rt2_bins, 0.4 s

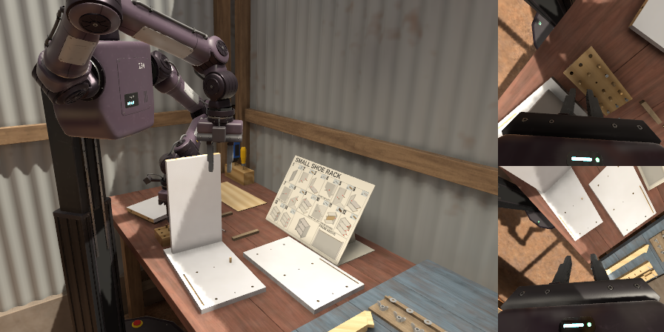R 445 -133 411, -2 0 -100, 97 25 -2, 36. L 159 134 102, 0 0 -100, 0 100 0, 20. Base. Camera 754 -992 711, -25 92 -31, 97 26 1

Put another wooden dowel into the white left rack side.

0 128 128 128 128 128 128 172 125 126 111 128 128 134 208 128 128 128
